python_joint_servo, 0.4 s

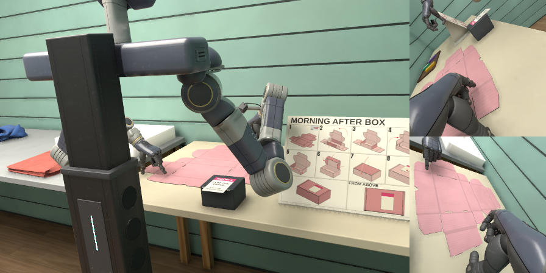R joints 70 37 -57 112 63 -93 -27, 428 -232 156, 3 6 -100, 72 69 6, 28, tips 16 17 106, 16 76 107, 6 44 74, -10 40 66, -21 39 60. L joints 69 41 -75 83 83 -91 -85, 407 221 23, 0 -12 -99, 3 99 -12, 72, tips 15 12 123, 15 -106 124, 6 -44 75, -10 -40 66, -21 -39 59. Torso joints 569. Base. Camera -767 -640 532, 86 44 -25, 43 -90 -8
right.servo_j([1.217, 0.641, -0.998, 1.958, 1.093, -1.618, -0.478])
right.gripper.move(0.028)
right.move_thumb(0.016, 0.017, 0.106)
right.move_index(0.016, 0.076, 0.107)
right.move_middle(0.006, 0.044, 0.074)
right.move_ring(-0.010, 0.040, 0.066)
right.move_little(-0.021, 0.039, 0.060)
left.servo_j([1.212, 0.709, -1.317, 1.451, 1.448, -1.581, -1.482])
left.gripper.move(0.072)
left.move_thumb(0.015, 0.012, 0.123)
left.move_index(0.015, -0.106, 0.124)
left.move_middle(0.006, -0.044, 0.075)
left.move_ring(-0.010, -0.040, 0.066)
left.move_little(-0.021, -0.039, 0.059)
torso.move(0.569)
base.move(0.000, 0.000, 0.000)

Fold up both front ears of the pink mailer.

right.servo_j([1.287, 0.543, -1.072, 1.962, 1.152, -1.666, -0.718])
right.move_thumb(0.017, 0.017, 0.106)
right.move_index(0.016, 0.077, 0.107)
right.move_middle(0.006, 0.044, 0.073)
right.move_little(-0.021, 0.039, 0.059)
left.move_index(0.016, -0.106, 0.124)
left.move_middle(0.006, -0.043, 0.075)
